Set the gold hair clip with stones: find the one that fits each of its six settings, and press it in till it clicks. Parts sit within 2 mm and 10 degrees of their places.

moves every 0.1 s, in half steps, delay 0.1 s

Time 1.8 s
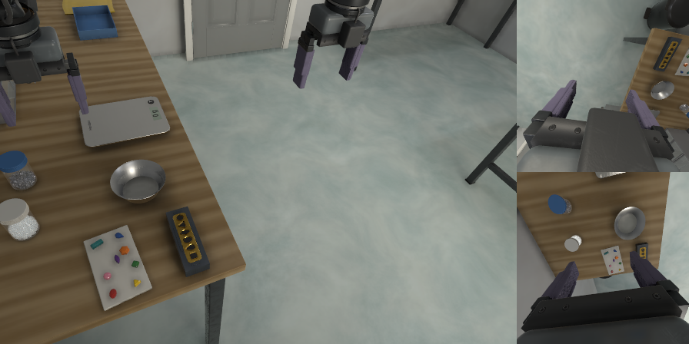C548 R426596358500600500591500542094e386502414 L541585387500600500409500458094e564556469

hold
R504502496500496500500
R511504489500490500460
R526508474500478500460
R543512458500464500460e541534462
R554516449500456500460e552528451
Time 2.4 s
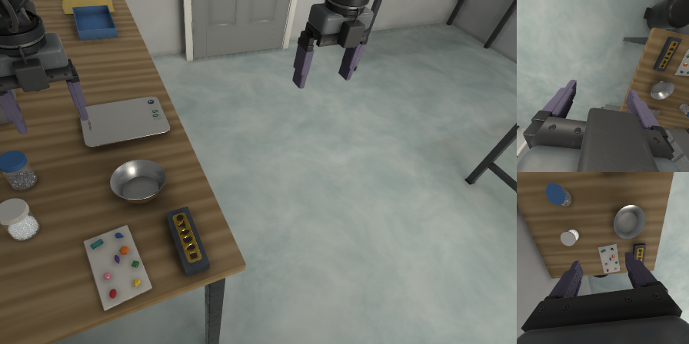C548 R431598353500600500583500556063e391507409 L541585387500600500409500458094e564556469

R555516443500452500460e560520447
R555518443500450500471e562512448
R555518445498452500500e564506448
R555518445498452500500e568504450
R555516443500452500500
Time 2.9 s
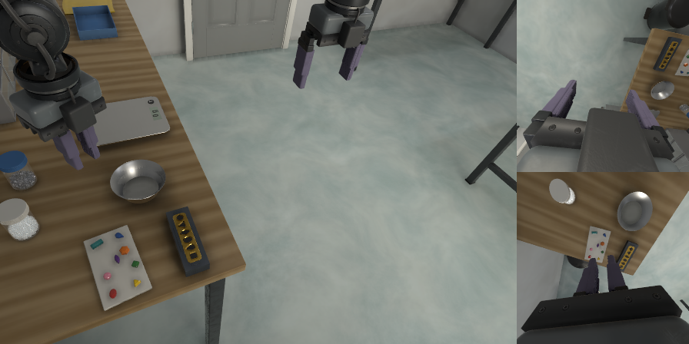C548 R446603338500600500549500587019e409510395 L541585387500600500409500458094e564556469

R550516448500456500500
R542516456498462500500
R531514469498472500500
R520508480498482502500
R509504489498490502500
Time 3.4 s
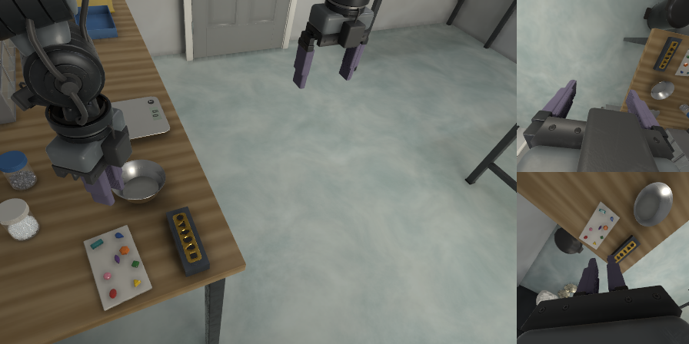C548 R457606327500600500518500598019e425512388 L541585387500600500409500458094e564556469

R502502496500496500500
hold
hold
hold
R500504500 L500502500
R500512500e498510500 L500510500e500510500
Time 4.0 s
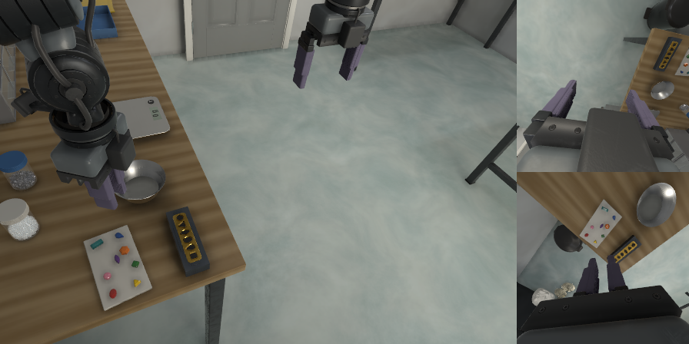C548 R457607327500600500517500598019e426512387 L541585387500600500409500458094e564556469

R500522502e498522500 L500522500e500524500
R500532502e498532500 L500534502e500534500
R500540500e500538500 L500540500e500538500
R500548498e504544500 L500548500e498542502
R500550500e504546500 L500550500e498542502
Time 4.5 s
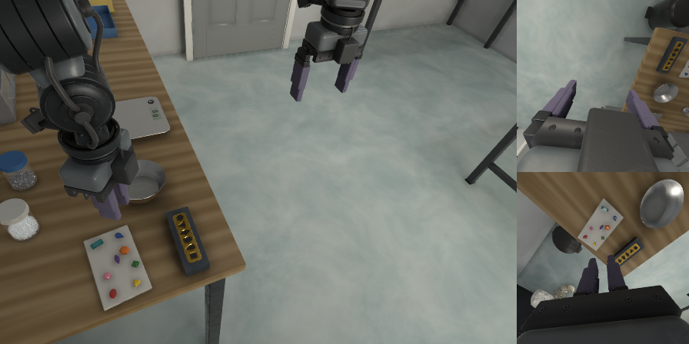C548 R457616327500600500517500598019e427521387 L541595387500600500409500458094e564565469

R502544500e500542500 L500546500e500542502
R500540500e498540500 L500540500e500542500
R500540500e498542500 L500538500e500542500
R500542500e500542500 L500540500e500540500
R500542500e500542500 L500544500e500540500
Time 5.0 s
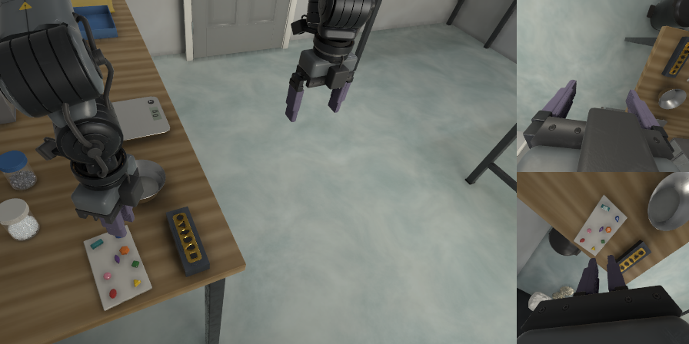C548 R457628327500600500517500598019e427533387 L541607387500600500409500458094e564577470

R500540500e498540500 L500540500e500540500
R500540500e498540500 L500540500e500540500
R500540500e500540500 L500540500e500540500
R500538500e500540500 L500538500e500540500
R500538500e498540500 L500538500e500540500
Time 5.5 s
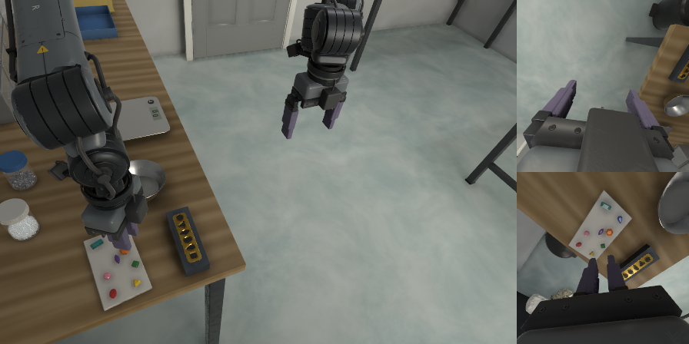C548 R457640327500600500517500598019e427544387 L541618387500600500409500458094e564588470

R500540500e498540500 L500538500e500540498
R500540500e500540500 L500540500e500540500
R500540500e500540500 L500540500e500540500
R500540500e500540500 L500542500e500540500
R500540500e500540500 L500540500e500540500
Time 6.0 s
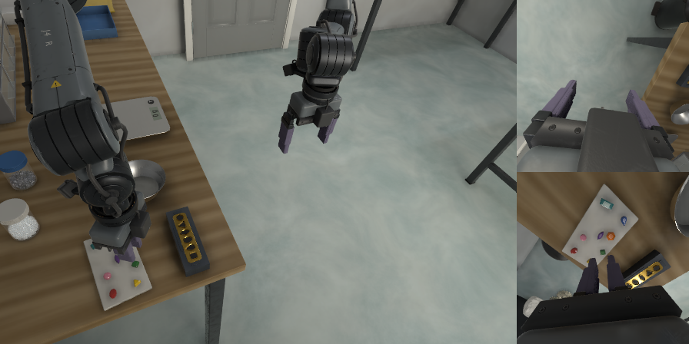C548 R457651327500600500517500598019e427555387 L541629387500600500409500458094e564599470

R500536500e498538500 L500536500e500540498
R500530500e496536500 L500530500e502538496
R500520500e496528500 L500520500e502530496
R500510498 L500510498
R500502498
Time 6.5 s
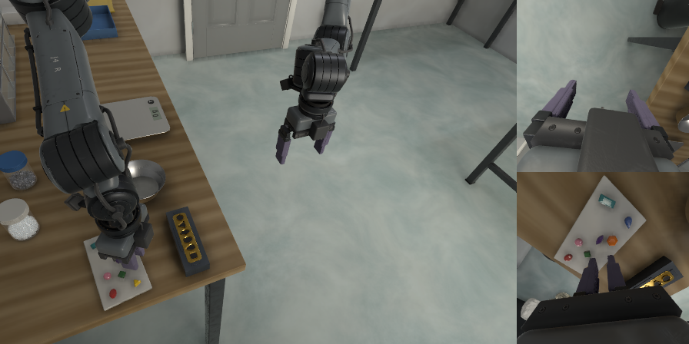C548 R457658327500600500517500598019e426563387 L541636387500600500409500458094e564608469

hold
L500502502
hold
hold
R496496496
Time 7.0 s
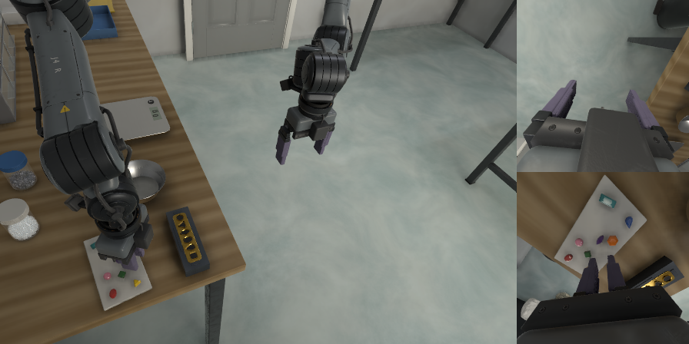C548 R457657327500600500517500598019e426563387 L541636387500600500409500458094e564607469

R491490491
R482494479500502500500
R477504472
R482512477
R491514489
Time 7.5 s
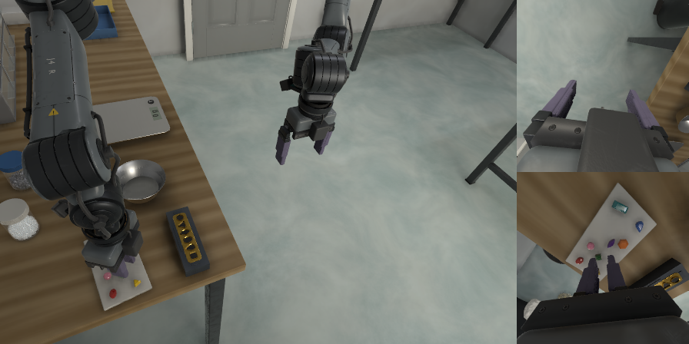C548 R453657322500600500518500598019e430562386 L541636387500600500409500458094e564607469

R498510496
L500500500
hold
hold
R500512500
R500520498500500500487
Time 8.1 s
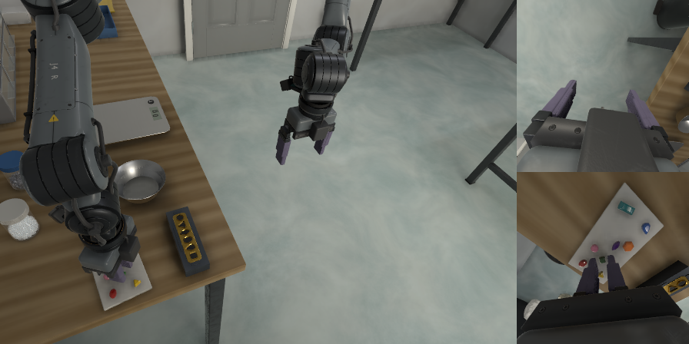C548 R452660321500600500518500598019e432563385 L541636387500600500409500458094e564607469

R502514500
hold
R498500498
hold
hold
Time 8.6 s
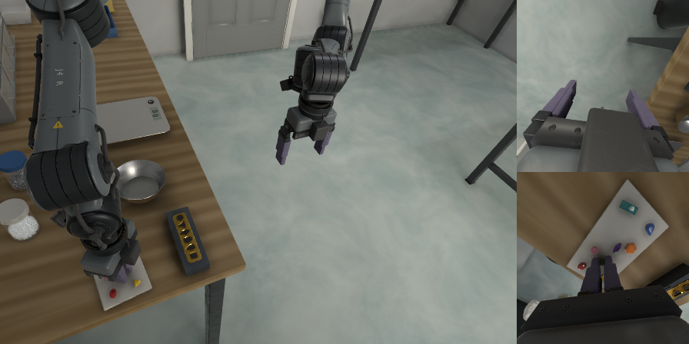C548 R453661321500600500518500598011e434564385 L541636387500600500409500458094e564607469

hold
R504490502
R510476503500496500500
R531462507500484500500
R556456515500472500500
R574466522500462500500
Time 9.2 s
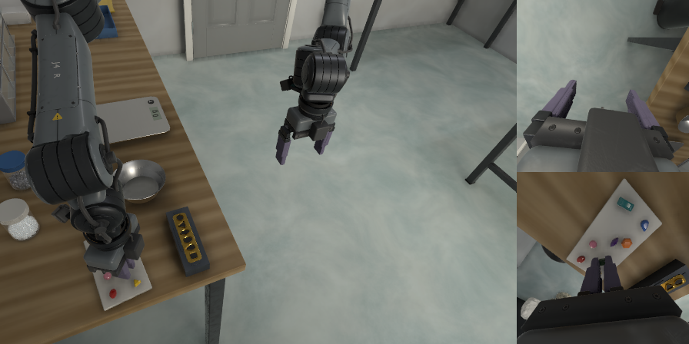C548 R459654323500600500507500600011e431561385 L541636387500600500409500458094e564607469

R580478525502458500500
R582488525502458500500
R582496523500458500500
R572506522500464500500
R560512519500470500500
